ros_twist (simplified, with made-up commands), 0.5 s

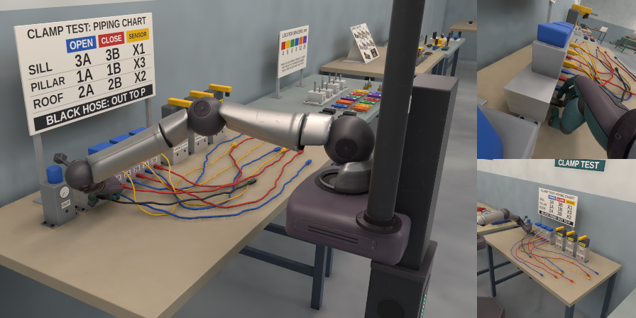R 755 112 25, 42 -19 -89, -4 -98 19, 11, tips 17 29 106, 18 65 107, 6 43 71, -10 41 61, -22 40 55. Base. Camera -227 1043 671, 45 -81 -37, -87 -49 2

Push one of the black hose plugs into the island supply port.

twist: {linear: {x: -0.006, y: 0.002, z: 0.012}, angular: {x: 0.00, y: 0.00, z: 0.00}}
gripper: {position: 0.013}
thumb: {thumb_x: 0.000, thumb_y: -0.002, thumb_z: 0.000}
index: {index_x: -0.001, index_y: 0.001, index_z: 0.000}
middle: {middle_x: 0.000, middle_y: 0.001, middle_z: 0.006}
ring: {ring_x: 0.000, ring_y: 0.000, ring_z: 0.005}
little: {little_x: 0.002, little_y: -0.002, little_z: 0.005}
cmd_vel: {linear: {x: -0.001, y: 0.000}, angular: {z: -0.001}}
